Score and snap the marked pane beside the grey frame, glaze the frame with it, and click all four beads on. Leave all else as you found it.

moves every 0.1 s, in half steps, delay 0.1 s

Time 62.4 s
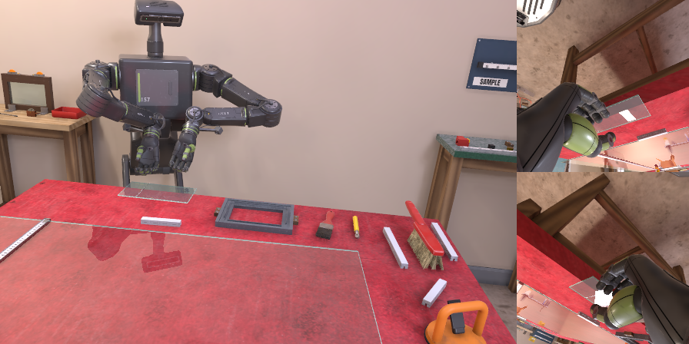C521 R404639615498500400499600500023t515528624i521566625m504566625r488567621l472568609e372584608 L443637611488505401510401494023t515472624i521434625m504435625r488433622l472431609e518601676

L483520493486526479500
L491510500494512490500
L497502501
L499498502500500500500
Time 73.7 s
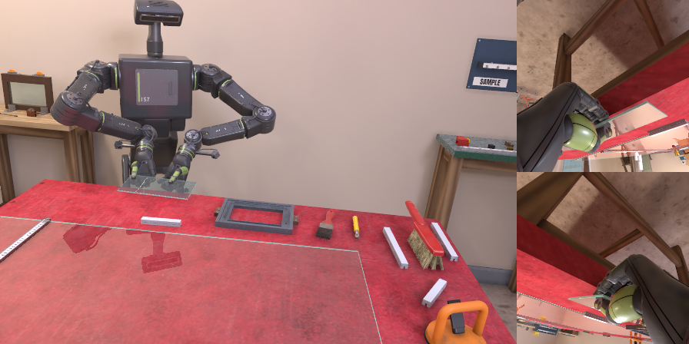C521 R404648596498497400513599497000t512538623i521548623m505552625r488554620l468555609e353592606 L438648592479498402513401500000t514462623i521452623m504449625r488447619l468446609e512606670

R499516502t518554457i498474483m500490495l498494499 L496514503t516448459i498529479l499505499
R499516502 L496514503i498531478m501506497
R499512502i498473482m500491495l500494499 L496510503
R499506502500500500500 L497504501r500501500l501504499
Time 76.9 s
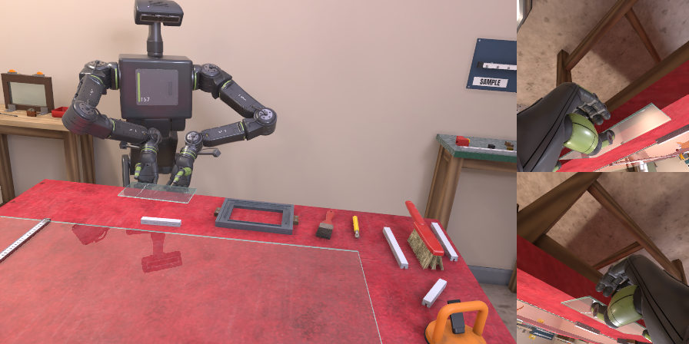C521 R404653609499498400508600497017t515531624i521563625m504563625r488563622l473566609e360601609 L440653604478499402506400500017t515469624i521437625m504438626r488437621l472434610e516609678

R499498515
L499498506
L499498502
hold
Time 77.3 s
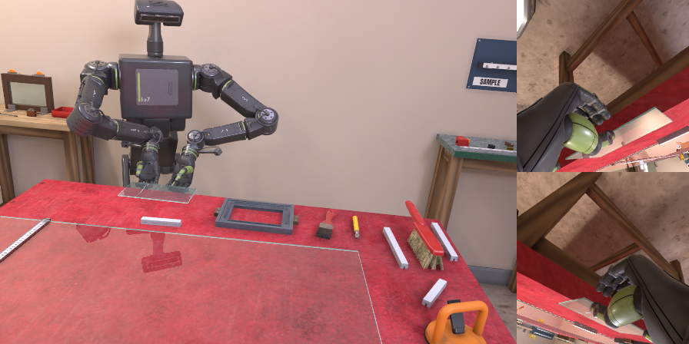C521 R404653611499497400507600497017t515531624i521563625m504563625r488563622l473566609e362601609 L441653607478499402506400500017t515469624i521437625m504438626r488437621l472434610e516609679

hold
Rt500496502i500506502m500497498r500500499
Rt500483503i499520503m501486486r500490493l501494499
Rt500468501i496533500m501482468r502477474l505482488
Rt500464498i494534497m501486458r502479458l507472469
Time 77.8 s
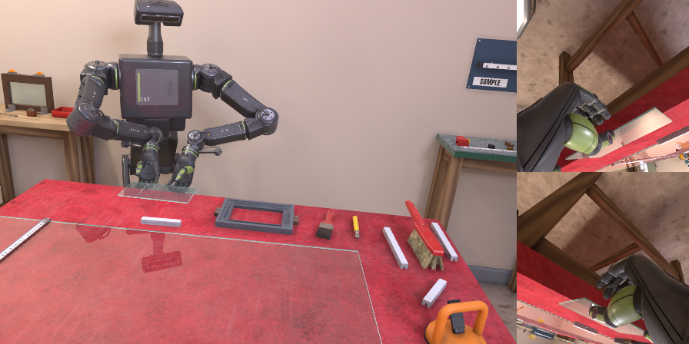C521 R404653611499497400507600497036t515514627i520583628m505548609r488550612l475558606e362601609 L441653607478499402506400500017t515469624i521437625m504438626r488437621l472434610e516609679

Rt500473496i495523496m501496470r502489459l505480459
Ri498511497m501499485r500500475l501493468
Ri500503499m501499494r500503490l499502484
Rm500500495r500501495l500501495
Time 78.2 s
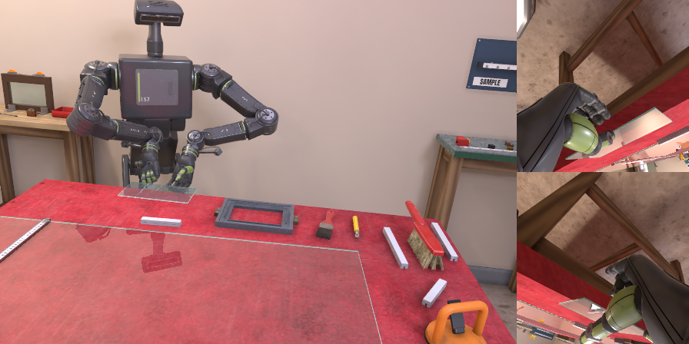C521 R404653611499497400507600497071t515488623i515604624m506543578r490540570l479539564e362601609 L441653607478499402506400500017t515469624i521437625m504438626r488437621l472434610e516609679

hold
Rr500500498l500500498 Lt514495500i500488502m500494502r499499501
Rr500500498l500500498 Lt538478492i502462498m499479505r499487503l499496500
Lt548460477i504438486m499438497r497457500l494479498
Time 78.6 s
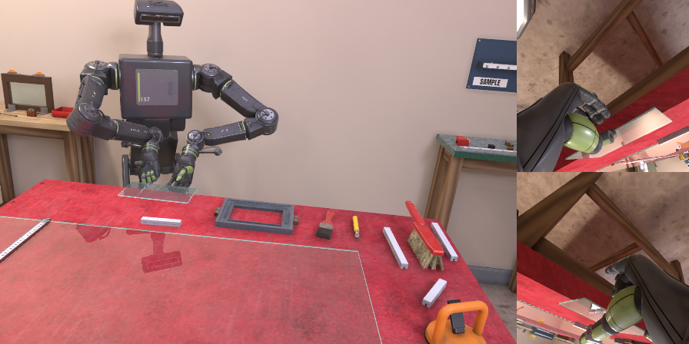C521 R404653611499497400507600497072t515487623i515605624m506544574r490541567l478539561e362601609 L441653607478499402506400500022t532463624i522422627m504430628r487433623l472434610e516609679

Rl500500499 Lt535447462i505436473m500427484r496440490l490461491
Lt504446456i503463480m501439474r496438476l490456482
Lt491464470i501485488m501469479r498463479l493468482
Lt490483486i500497496m501488489l499484488
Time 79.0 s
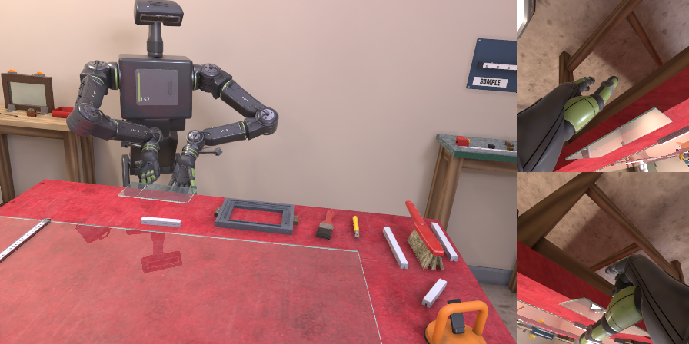C521 R404653611499497400507600497072t515487623i515605624m506544574r490540566l478539560e362601609 L441653607478499402506400500029t562401577i526362603m504352608r483362605l460386594e516609679

Lt494495497i500497496m500495494r500493492l500493493
R497496501t500505501i499496501 L497494501t496498500i500497496l500496495
R497480501t500515504i500485504m500500499r500500499l501500498 L497480501t497499500i500496495l499496495
R499458502t500503501i500497501m501500500r500499500l501500499e505472491 L500460500m500499499r500499499e508476490
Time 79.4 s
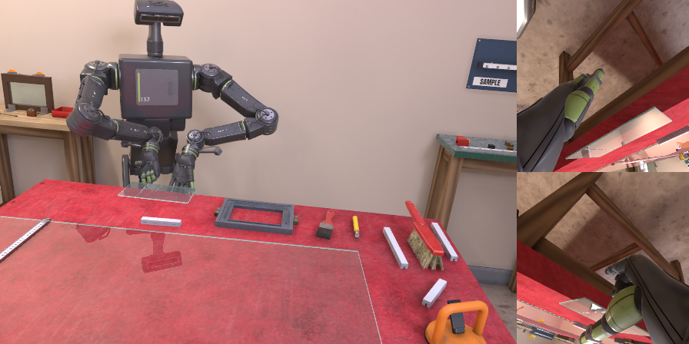C521 R404652611499497400507600497067t515490624i515601625m506544574r490540566l478539560e362601609 L441652607478499402506400500028t556396574i527359599m504347602r483356598l460379587e516609679

R499438502t500499500i500503499m500499500e518438487 L500438500l500499499e510462485
R499430502501502498500t500496499m500500501r500500501e524418486 L499428502499498502500
R503452499504504493500e509444491 L503442504504490509500
R508484498507506488500 L506464506511480517500
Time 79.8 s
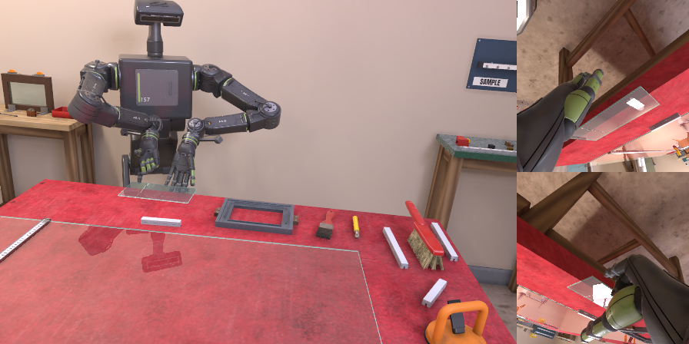C521 R405639611498499400510599499063t515493624i515598626m506544575r490540566l479539559e365588607 L441638607481500402509400499029t555396574i527357597m504347602r483355597l460377585e518601676

R511498497511510479500 L510468508520470527500
R515498497516514475500 L513464509522462535500
R518498496517514473500 L517466511523456538500
R518498496515514472500 L517472511523456538500
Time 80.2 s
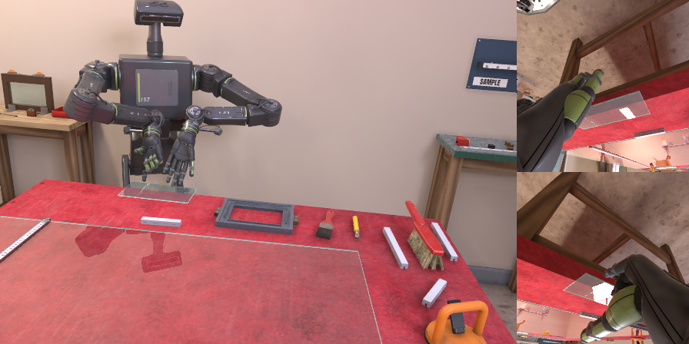C521 R407640610491508401525597506063t515493624i515598626m506544575r490540566l479539559e362588606 L445633608502512401530405489029t555396574i527357596m504347602r483355597l460377585e518600675

R516496495516514470500 L517474511523456538500
R516496495518514471500 L519478511521454537500
R518496496517516473500 L518480510521454537500
R518498496514516474500l499500501 L516480509521454537500l496498498
